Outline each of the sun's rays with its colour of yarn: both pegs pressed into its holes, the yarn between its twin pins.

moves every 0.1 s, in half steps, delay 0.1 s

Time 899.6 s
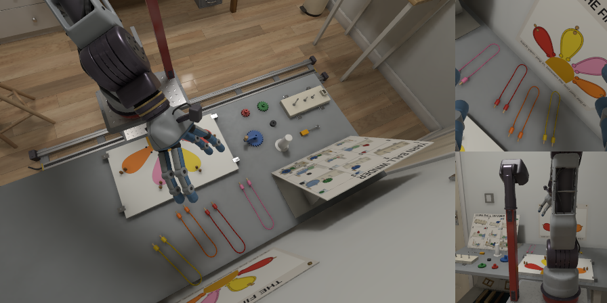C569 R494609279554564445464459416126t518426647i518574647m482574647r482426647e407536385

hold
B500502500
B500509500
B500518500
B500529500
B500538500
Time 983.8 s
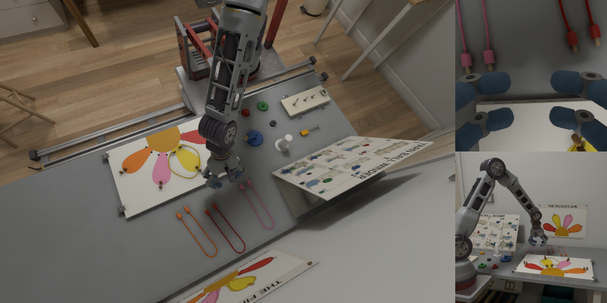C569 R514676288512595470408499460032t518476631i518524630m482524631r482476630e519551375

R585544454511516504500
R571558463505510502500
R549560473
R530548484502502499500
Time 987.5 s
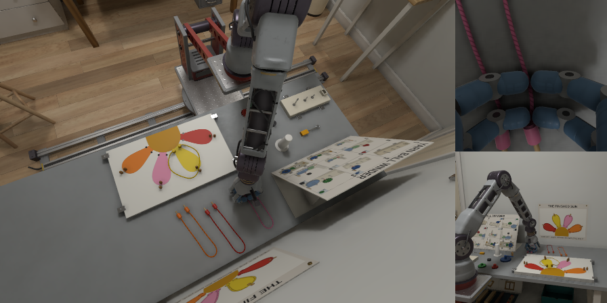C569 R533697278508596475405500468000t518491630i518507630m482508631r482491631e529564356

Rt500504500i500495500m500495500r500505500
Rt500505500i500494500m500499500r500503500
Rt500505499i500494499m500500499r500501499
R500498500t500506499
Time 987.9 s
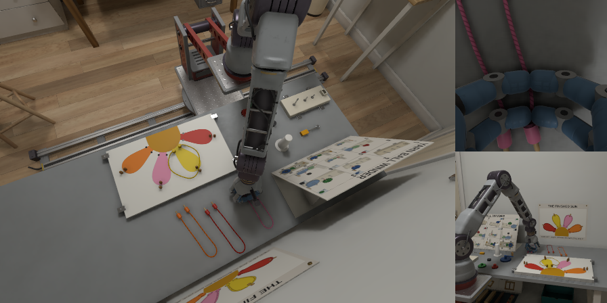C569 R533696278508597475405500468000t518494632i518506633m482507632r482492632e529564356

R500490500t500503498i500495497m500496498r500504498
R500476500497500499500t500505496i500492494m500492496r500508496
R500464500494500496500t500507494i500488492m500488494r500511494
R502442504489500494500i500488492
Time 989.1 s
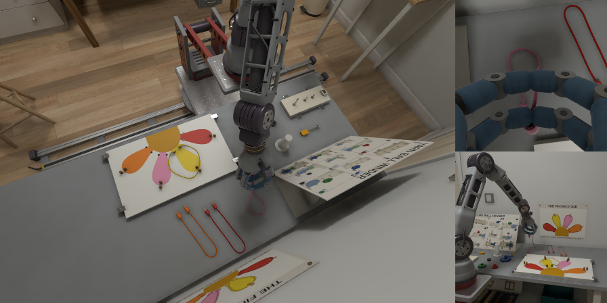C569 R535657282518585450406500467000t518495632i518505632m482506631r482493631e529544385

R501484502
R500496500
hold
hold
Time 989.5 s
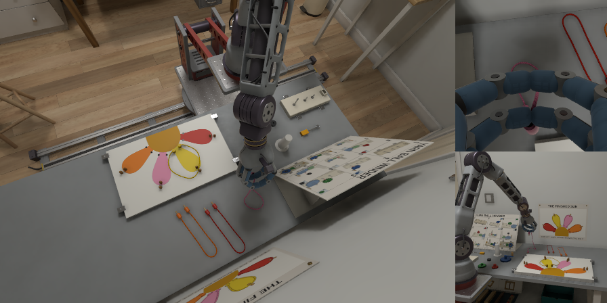C569 R535654282518583448406500467000t518495632i518505632m482506631r482493631e529543389

hold
hold
hold
hold
hold
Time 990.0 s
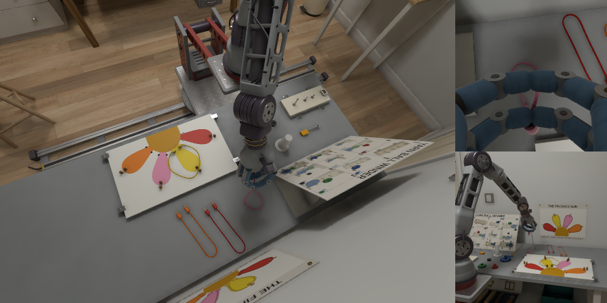C569 R535654282518583448406500467000t518495632i518505632m482506631r482493631e529543389

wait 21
R500478500497500497500
R501452502492500497500
R500420504488500497500
R501402506487498495500
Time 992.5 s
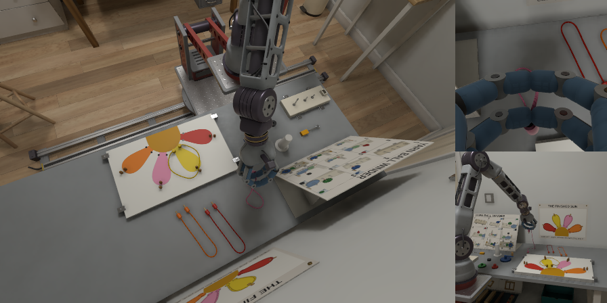C569 R535648283519581445406500467000t518495632i518505632m482506631r482493631e529541393

R502388508483498492500
R502388510483498492500
R503392512484500494500
R502404510485500496500
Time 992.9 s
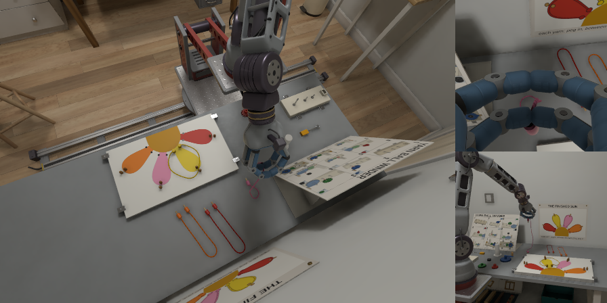C569 R536625284524573436406500466000t518495632i518505632m482506631r482493631e529537407

R503434512487500495500
R501468511489500496500
R499496512491498495500
R493506510492498497500
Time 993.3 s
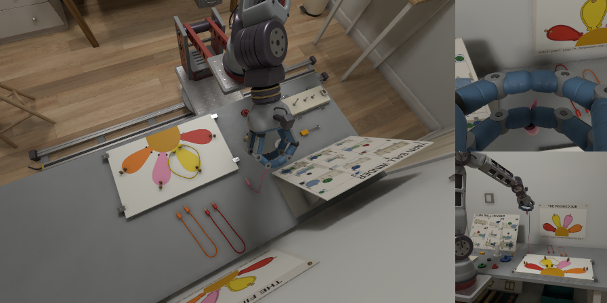C569 R536613286525567430406500466000t518495632i518505632m482506631r482493631e530536417

R486484509492500497500
R483454506
R488456503497500499500
hold
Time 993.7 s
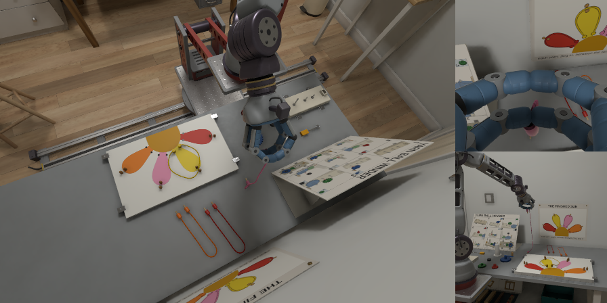C569 R534608288527563427406500465000t518495632i518505632m482506631r482493631e530535421

hold
hold
hold
hold
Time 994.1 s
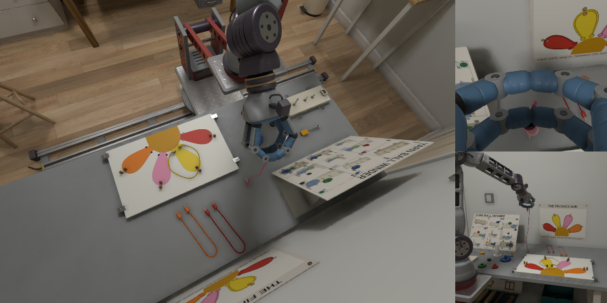C569 R533607288527563427406500465000t518495632i518505632m482506631r482493631e530535421

R485456505497500499500
R469412510495500498500
R453386513495500498500
R445398510495500498500
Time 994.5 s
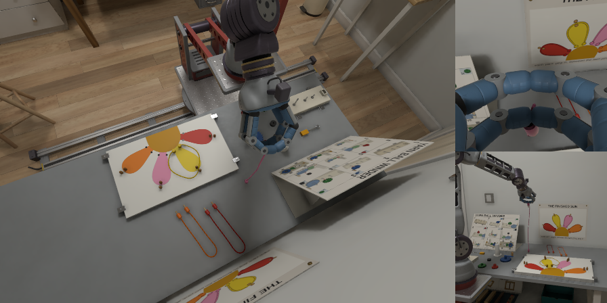C569 R529596289528561426406500465000t518495632i518505632m482506631r482493631e530535425

R436420510
R430452510495500498500
R417480512495500498500
R406494515495500498500
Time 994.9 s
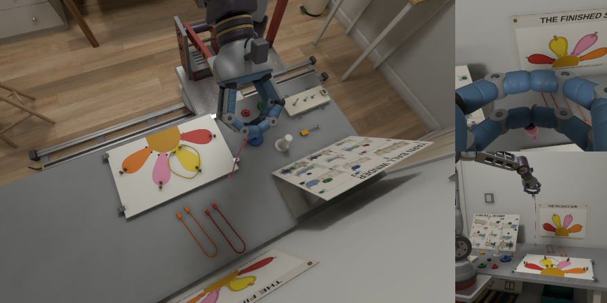C569 R516582291529558424406500465000t518495632i518505632m482506631r482493631e531535427

R391504513496500500500
R382504513496500500500
R377504511495500498500
R377504511
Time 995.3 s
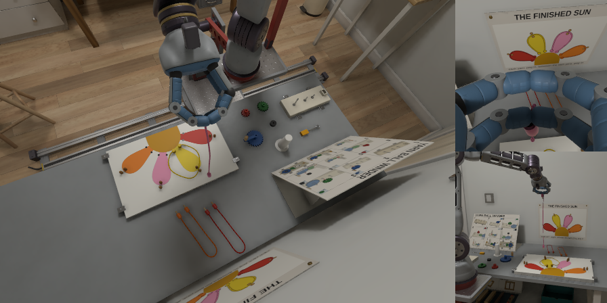C569 R494582294529556422406500465000t518495632i518505632m482506631r482493631e528535423

R382504511496502500500
R390502509496502500500
R401502506495500498500
R412504501495500498500
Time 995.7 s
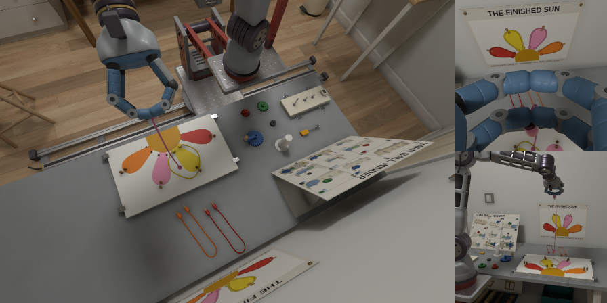C569 R470582296530553420406500465000t518495632i518505632m482506631r482493631e518537415

R427504494
R437508487497502499500
R441520481497500497500
R441534477495500498500
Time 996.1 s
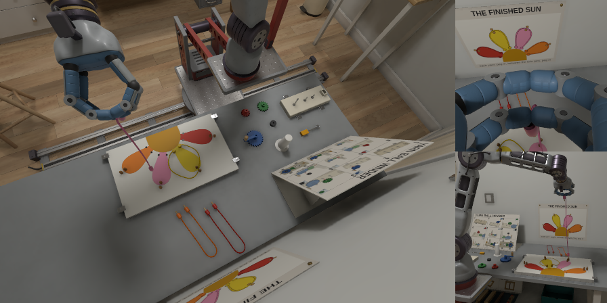C569 R455584295530550419406500465000t518495632i518505632m482506631r482493631e509540408

R444544469
R450544464496500500500
R459540455
R469536446497502499500
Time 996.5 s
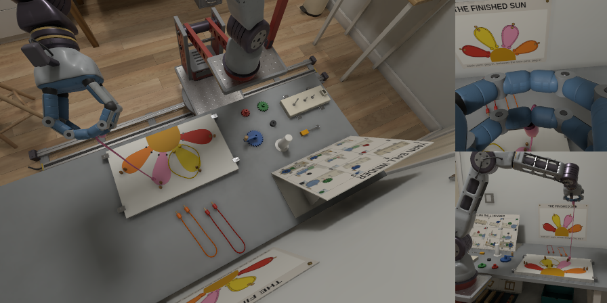C569 R444592288531548418407500464000t518495632i518505632m482506631r482493631e498544400

R479534439497502499500
R481536436
R484542437496500500500
R484554437495500498500
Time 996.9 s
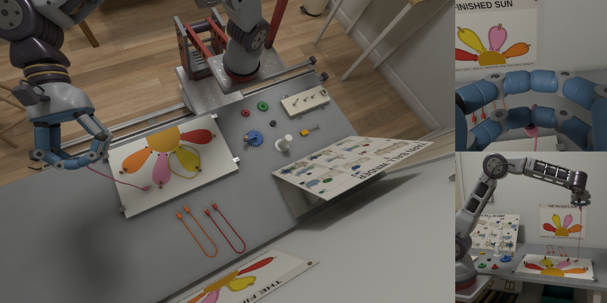C569 R440599276531546417406500465000t518495632i518505632m482506631r482493631e490551391

R485566443495500498500
R483576453495500498500
R468582478
R451588503495502498500
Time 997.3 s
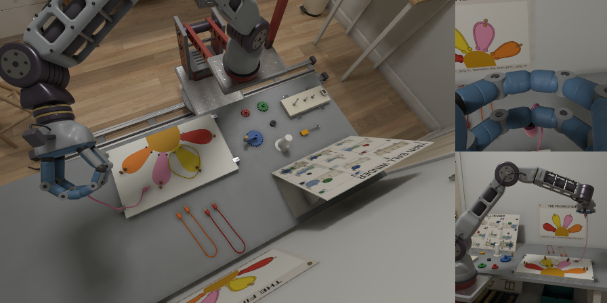C569 R436613265532543416407500464000t518495632i518505632m482506631r482493631e483559382

R440586528495502498500
R441586545495500498500
R458582561496500500500
R477582574495500498500
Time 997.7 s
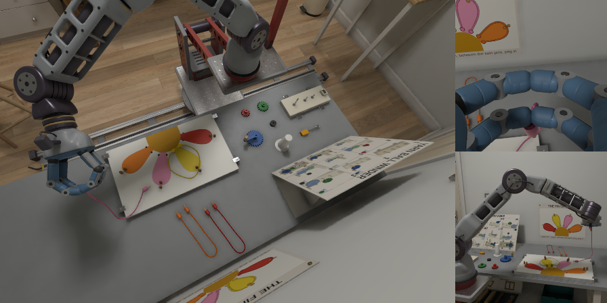C569 R425631271532540414406500465000t518495632i518505632m482506631r482493631e473567380

R495578584
R503578587497500497500
R524574581496500500500
R543574575495500498500
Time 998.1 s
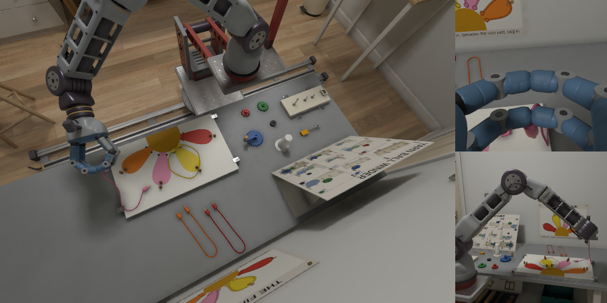C569 R424646288532536413406500465000t518495632i518505632m482506631r482493631e468568385

R565566565
R575562558497500497500
R583560552
R581562551497498499500
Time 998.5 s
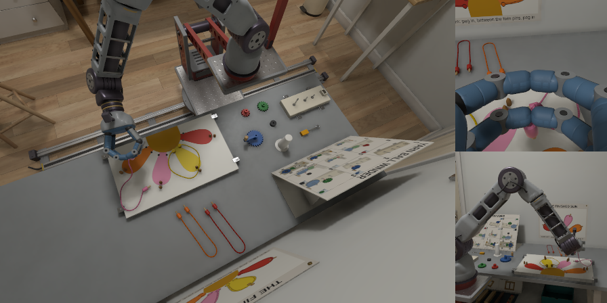C569 R438660301532533411406500466000t518495632i518505632m482506631r482493631e468566389

R567562544497498499500
R545560536
R523554527
R508544518
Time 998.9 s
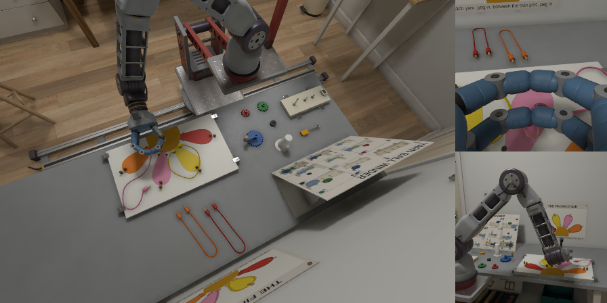C569 R450672310533531411406500465000t518495632i518505632m482506631r482493631e467567388

R502528510
hold
hold
hold
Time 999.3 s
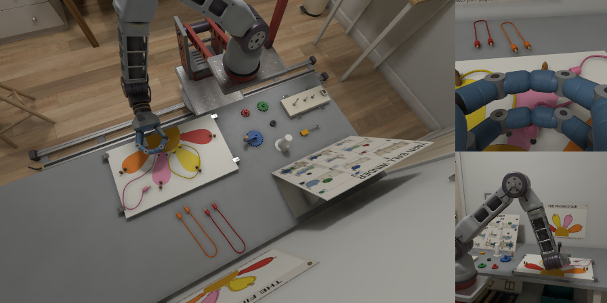C569 R451677312533531411406500465000t518495632i518505632m482506631r482493631e463570387

hold
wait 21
R502506499
R503510501499500498500
R503512501
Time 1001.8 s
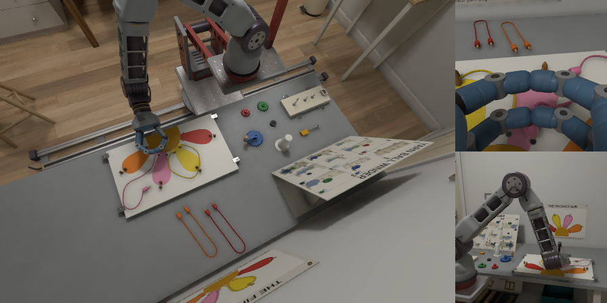C569 R451677311533531411406500465000t518495632i518505632m482506631r482493631e463571387

R500510500
R502510499
R500510500
R497506499
